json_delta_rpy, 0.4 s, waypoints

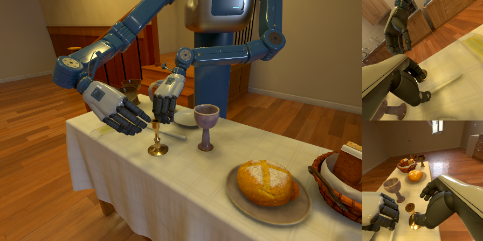R 711 -468 178, -34 57 -74, 86 50 -1, 62, tips 21 25 177, 30 108 178, 6 108 178, -17 109 173, -39 112 155. L 560 -375 96, 4 -2 -100, -79 61 -5, 46, tips 22 -33 177, 30 -100 178, 6 -100 178, -18 -101 173, -39 -104 155. Camera 1370 -365 492, -89 7 -46, 9 100 -3

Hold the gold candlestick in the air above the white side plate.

{"right": {"position": {"x": -26.2, "y": 46.2, "z": -53.3}, "grip": 0.46, "thumb": {"thumb_x": 0.1, "thumb_y": -0.4, "thumb_z": 0.0}, "index": {"index_x": 0.0, "index_y": 0.2, "index_z": 0.0}, "middle": {"middle_x": 0.0, "middle_y": -0.3, "middle_z": 0.2}, "ring": {"ring_x": -0.1, "ring_y": 0.3, "ring_z": 0.0}, "little": {"little_x": 0.0, "little_y": 0.1, "little_z": 0.0}}, "left": {"position": {"x": -4.6, "y": -6.5, "z": -69.2}, "thumb": {"thumb_x": 0.1, "thumb_y": 0.3, "thumb_z": 0.1}, "index": {"index_x": 0.0, "index_y": -0.1, "index_z": 0.0}, "middle": {"middle_x": -0.5, "middle_y": 0.1, "middle_z": 0.0}, "ring": {"ring_x": 0.0, "ring_y": -0.4, "ring_z": 0.0}, "little": {"little_x": 0.1, "little_y": 0.1, "little_z": 0.0}}}
